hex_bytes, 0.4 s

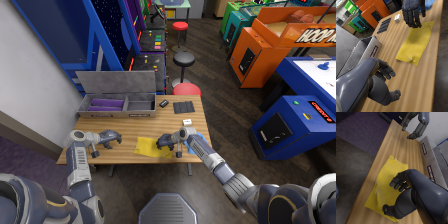R -14 777 314, 1 100 0, -98 1 19, 50, tips 15 14 124, 21 79 125, 4 79 125, -13 79 122, -27 82 109. L -316 727 319, 0 100 0, -71 0 -70, 36, tips 15 -21 124, 21 -72 126, 4 -72 125, -13 -73 121, -28 -75 109. Base. Head 0 52. Camera 830, 0 79 61, 100 0 0

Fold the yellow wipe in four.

7C47FF7FA8057FE76E7B080080080080080080080080080080080080080080080075B8BE7F68078067DD9EF800800800800800800800800800800800800800800800800800800800800
